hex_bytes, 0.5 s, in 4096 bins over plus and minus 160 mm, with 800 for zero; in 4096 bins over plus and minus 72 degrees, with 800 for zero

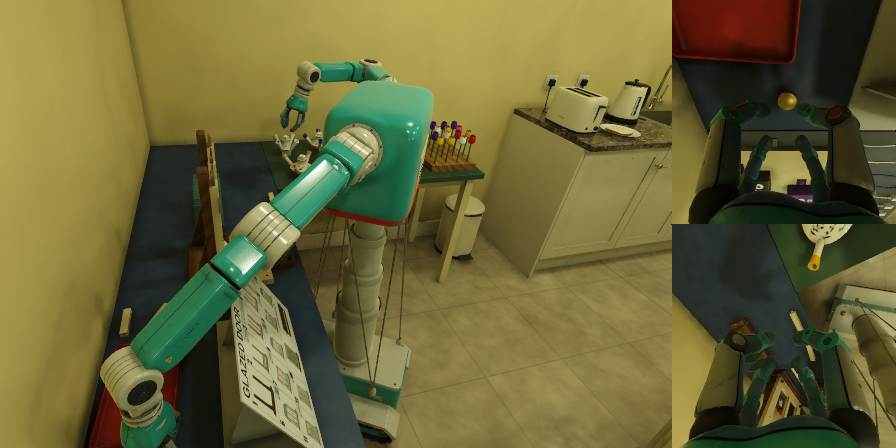R -143 545 1509, -32 95 -6, 54 13 -83, 30, tips 0 -22 123, 22 0 123, 0 22 123, -21 0 123. L -264 746 368, 0 100 0, 47 0 88, 43, tips 0 28 124, 28 0 123, 0 -28 123, -28 0 123. Base. Camera 1585, 4 55 84, 100 -7 0

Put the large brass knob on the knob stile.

7F2804806800800800C2480080080080080080080080080080080080080484D94E800800800A898008008008008008008008008008008008008028017FF
